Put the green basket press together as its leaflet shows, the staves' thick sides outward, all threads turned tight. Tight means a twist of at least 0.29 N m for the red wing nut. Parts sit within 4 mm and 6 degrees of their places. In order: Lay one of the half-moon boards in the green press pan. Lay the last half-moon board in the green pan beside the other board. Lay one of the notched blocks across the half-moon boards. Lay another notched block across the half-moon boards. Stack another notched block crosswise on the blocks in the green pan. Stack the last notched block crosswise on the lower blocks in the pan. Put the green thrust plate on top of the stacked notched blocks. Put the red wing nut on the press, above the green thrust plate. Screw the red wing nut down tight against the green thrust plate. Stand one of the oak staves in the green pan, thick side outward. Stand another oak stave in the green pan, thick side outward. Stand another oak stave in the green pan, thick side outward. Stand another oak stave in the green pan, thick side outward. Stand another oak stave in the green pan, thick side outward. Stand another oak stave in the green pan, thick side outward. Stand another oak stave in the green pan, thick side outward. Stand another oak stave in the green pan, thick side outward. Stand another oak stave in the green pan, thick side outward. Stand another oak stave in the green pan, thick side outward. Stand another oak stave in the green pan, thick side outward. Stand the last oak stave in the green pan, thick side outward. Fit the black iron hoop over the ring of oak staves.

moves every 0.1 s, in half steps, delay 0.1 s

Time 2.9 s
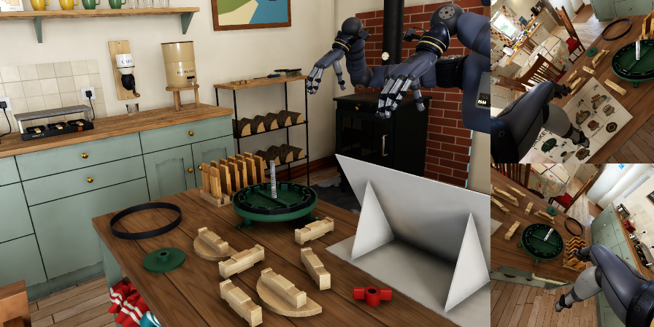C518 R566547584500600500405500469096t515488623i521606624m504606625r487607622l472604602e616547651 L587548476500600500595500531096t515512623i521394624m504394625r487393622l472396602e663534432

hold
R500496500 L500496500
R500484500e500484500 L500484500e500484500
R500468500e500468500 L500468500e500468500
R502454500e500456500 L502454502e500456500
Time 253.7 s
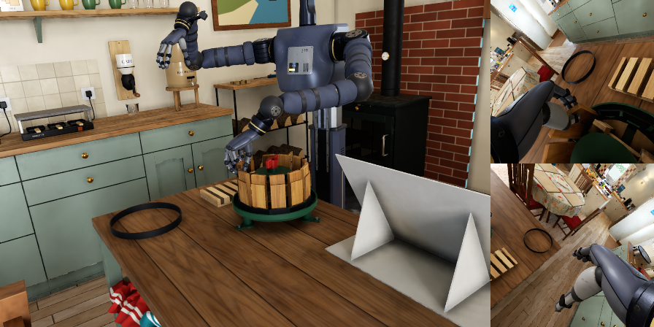C518 R430519633500600500435500424096t515488623i521606624m504606625r487607622l472604602e437519715 L485599537497600498600503504011t515466625i524440625m506440626r490458556l478459551e586545562

Lt500504500i500496500m500496500
Lt500505500i500496500m500495500r500500503l500500503
Lr500501503l501501503
Li500499500r500501507l501501506
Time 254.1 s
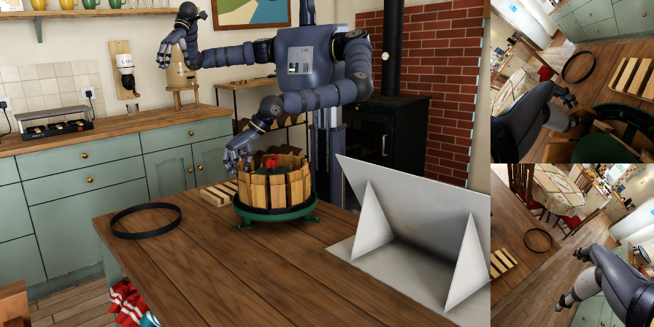C518 R430519633500600500435500424096t515488623i521606624m504606625r487607622l472604602e437519715 L485598537497600498600504504020t515471625i524435625m506435626r490459558l478460553e586544561

Ll500500504
L500496500l500500503
L500480502r500500502l500500502
L499464508500498500500r500500502
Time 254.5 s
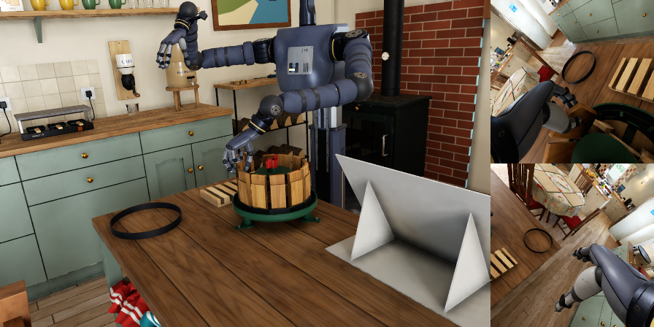C518 R430519633500600500435500424096t515488623i521606624m504606625r487607622l472604602e437519715 L485597537496600498600504504021t515471625i524435625m506435626r490460564l478460558e586544561

L500462535500492498500e512478488
L500470565501486496500r500500502l501500501e514480489
L500474589501480494500
L498476602503476491500l500501501
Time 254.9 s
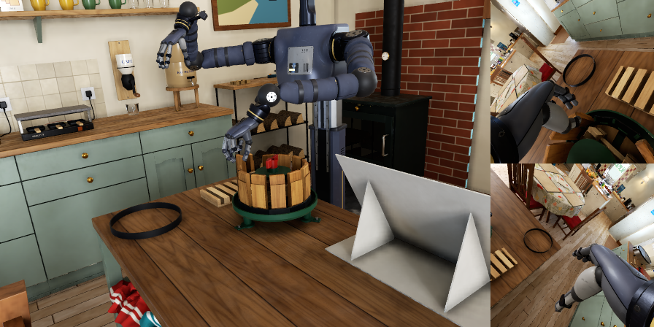C518 R430518633500600500435500424096t515488623i521606624m504606625r487607622l472604602e437519715 L485590549499600498599501513021t515471625i524435625m506435626r490460566l479460559e589540559

L497482608503476491500
L498488610503476491500
L500500610504474491500
L500514610505474493500
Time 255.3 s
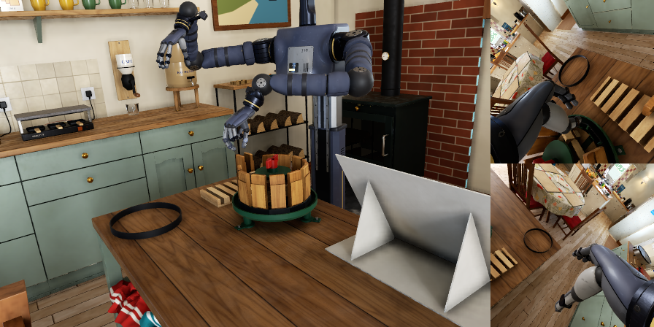C518 R430519633500600500435500424096t515488623i521606624m504606625r487607622l472604602e437519715 L485588573505600500595495531021t515471625i524435625m506435626r490460566l478461560e584541561

L499528608505474493500
L499532604505476493500e447528532
L498536600504476491500e445526534
L499536594505478493500e448528538
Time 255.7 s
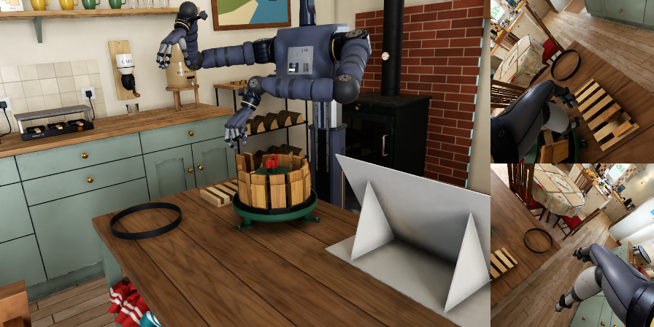C518 R430519633500600500435500424096t515488623i521606624m504606625r487607622l472604602e437519715 L484594595510599505587489548021t515471625i524435625m506435626r490460566l478461560e573547567

L500536567503484495500
L501532536502492498500
L501522514
L501510504
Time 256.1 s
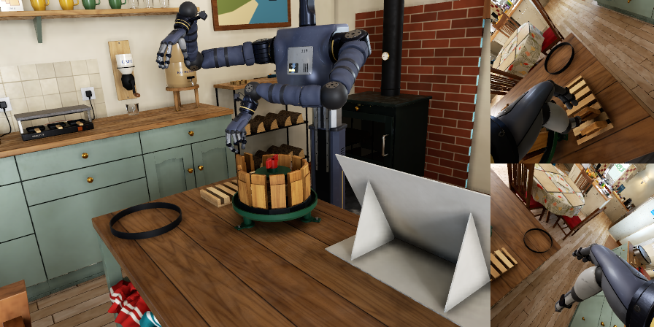C518 R430518634500600500435500424096t515488623i521606624m504606625r487607622l472604602e437519715 L484601605512599507583486554021t515471625i524435625m506435626r490460566l478461560e568552572

L500502500
hold
L500500500
hold
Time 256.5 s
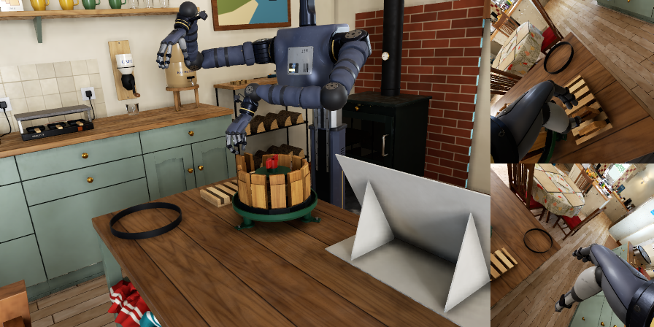C518 R430519633500600500435500424096t515488623i521606624m504606625r487607622l472604602e437519715 L484601605512599508583486554021t515471625i524435625m506435626r490460566l478461560e568552572

L500502500
L500518500
L500534500
L502538502
L502532500
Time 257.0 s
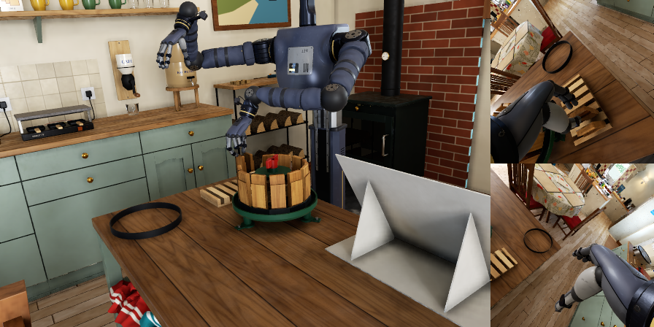C518 R430519633500600500435500424096t515488623i521606624m504606625r487607622l472604602e437519715 L484606605512599508583486554021t515471625i524435625m506435626r490460566l478461560e569555573

L500520500
hold
hold
hold
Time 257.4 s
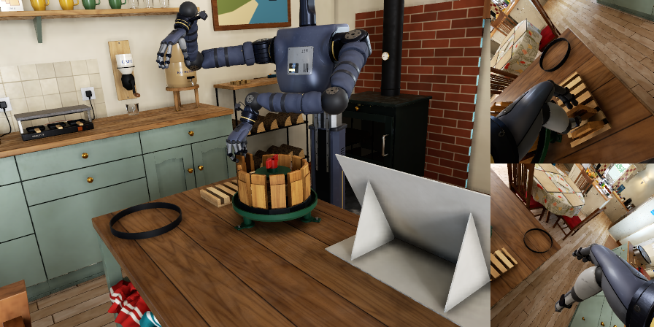C518 R430519633500600500435500424096t515488623i521606624m504606625r487607622l472604602e437519715 L484609605512599508583486554021t515471625i524435625m506435626r490460566l478461560e569556574

L500500500t500494500i500505500m500506500
L502502500
L502504500t500494500i500505500m500506500
Lt500494500i500505500m500506500
L500502500t500499500i500505500m500504500
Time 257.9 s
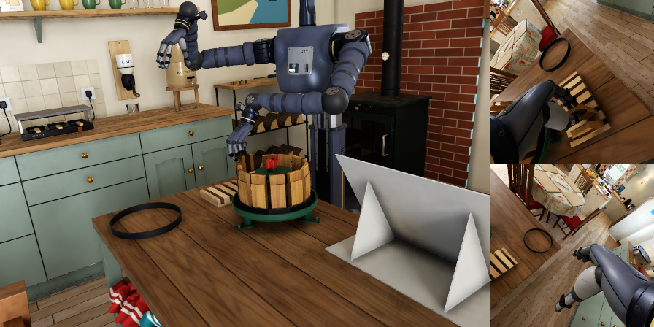C518 R430519633500600500435500424096t515488623i521606624m504606625r487607622l472604602e437519715 L484610605512599508583486554010t515466625i524441626m506441626r490460566l478461560e570556574

Lt500497499i500501500m500502499
Lt501491497i499502499m500503498r500500499l501500499
Lt501484495i499504498m499505497r500500497l501500497
L500496500t502483494i499507497m499507496
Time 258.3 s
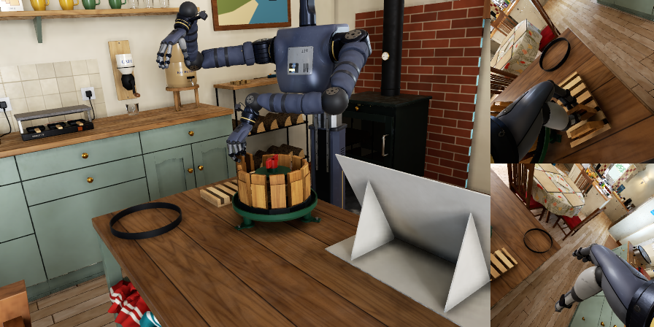C518 R430519633500600500435500424096t515488623i521606624m504606625r487607622l472604602e437519715 L484610605512599508583486554008t515465625i523442626m506442626r490460565l479461559e570557574

L500476500m499508496r500500497l501500497
L500454500500498500500r500500497l501499497
L501452494500492500500e492474489
L503464485500484500500t501485495r499500497l500500498e495480493
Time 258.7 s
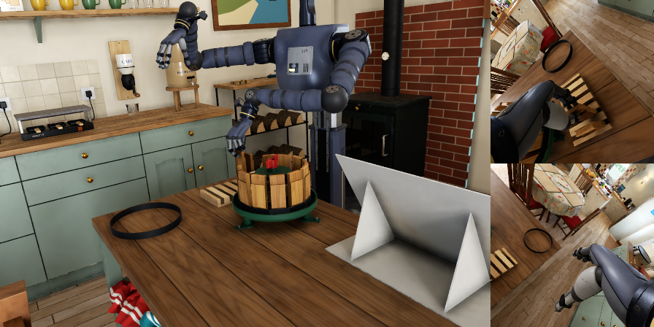C518 R430518633500600500435500424096t515488623i521606624m504606625r487607622l472604602e437519715 L484603605511599508582486556007t515464624i524442625m506442625r491460561l480460555e569553573

L503476473500474500500r499500497l500500498
L502486467500466500500
L504492465500462500500r500499497l500499498
L504492465500462500500
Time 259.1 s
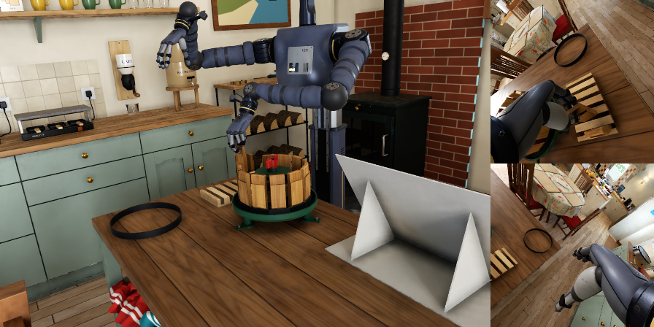C518 R430519633500600500435500424096t515488623i521606624m504606625r487607622l472604602e437519715 L485599598509599510566486573007t515464624i524442625m506442625r490460558l479460553e568553573

L504490465500462498500
L504488465500462500500i498508497m500508497r500499499l500499499
L503490463500462500500
L503490463500460500500e490494502
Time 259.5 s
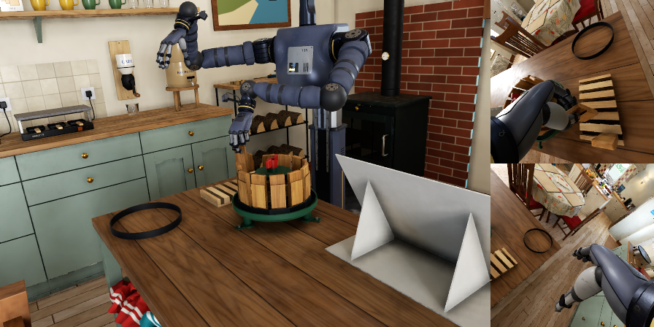C518 R430519633500600500435500424096t515488623i521606624m504606625r487607622l472604602e437519715 L486597591506599513543486589007t515464624i523442625m506442626r490459557l478459551e567553574

L504490465498460500500r500499499l500499500
L504490465498462500500
L504490465500462498500e488490502
L504490465500462498500e485474495
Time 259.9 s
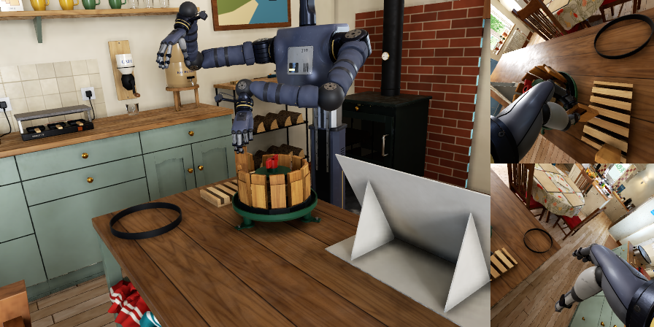C518 R430519633500600500435500424096t515488623i521606624m504606625r487607622l472604602e437519715 L486595583502599514515486598007t515464624i523442625m506442626r490458556l478458551e565552574

L504490465498462500500e484462489
L504490465498462500500e485456486
L504488465500462500500e484454489
L504488465500462500500e484454491
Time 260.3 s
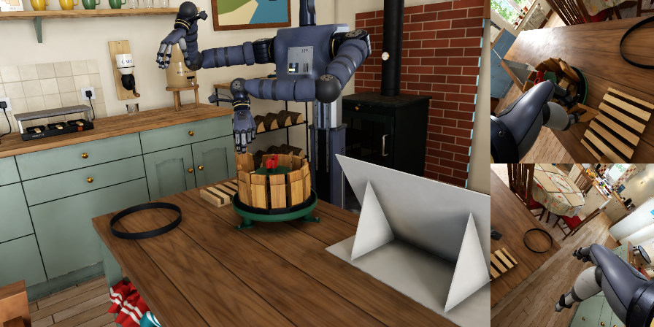C518 R430519633500600500435500424096t515488623i521606624m504606625r487607622l472604602e437519715 L487593576498599513487487598007t515464624i523442625m506442626r490458556l478458551e562543571

L504490465500462500500e484454493
L504490465500462500500e483454495
L504488465500462500500e486464499
L504488465500462498500e484468503
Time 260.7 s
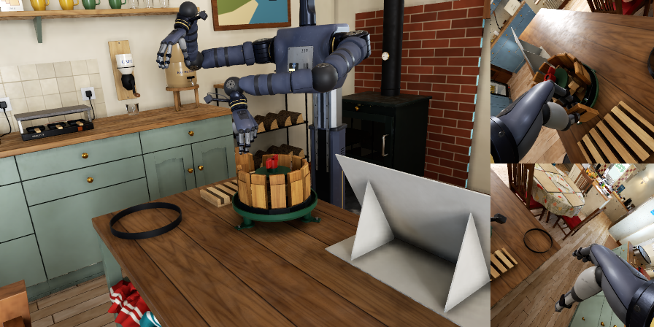C518 R430519633500600500435500424096t515488623i521606624m504606625r487607622l472604602e437519715 L488591568494599512460487591007t515464624i523442625m506442626r490458556l478458551e559534570

L504490465500462498500e483470505
L501488463500462500500
L502488465500462500500
L504490465500462500500
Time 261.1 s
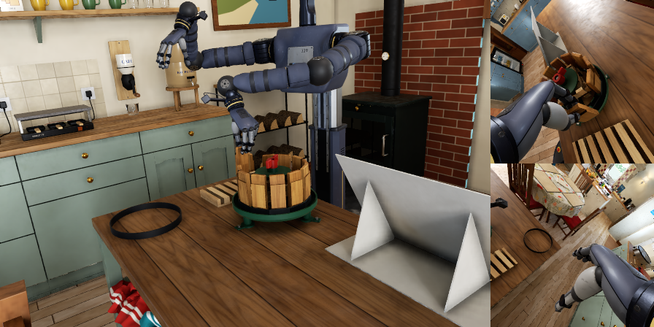C518 R430519633500600500435500424096t515488623i521606624m504606625r487607622l472604602e437519715 L488589560492599510435487575007t515464624i523442625m506442626r490458556l478458551e555530572

L506490464498462500500
L504490467498462500500
L503492469500464498500
L503496473500468500500
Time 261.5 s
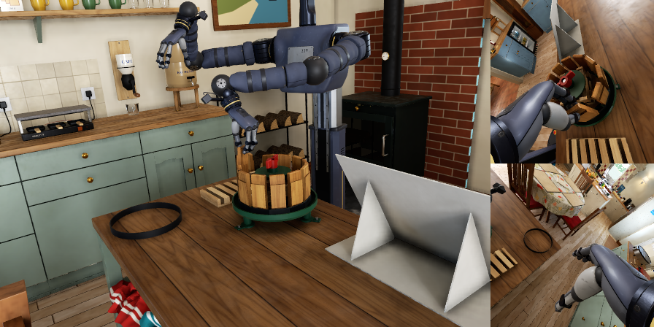C518 R430518633500600500435500424096t515488623i521606624m504606625r487607622l472604602e437519715 L489587553490599507417488554007t515464624i523442625m506442626r490458556l478458551e551530575

L503508481498478500500
L502520489498490500500
L501518496500496500500
hold
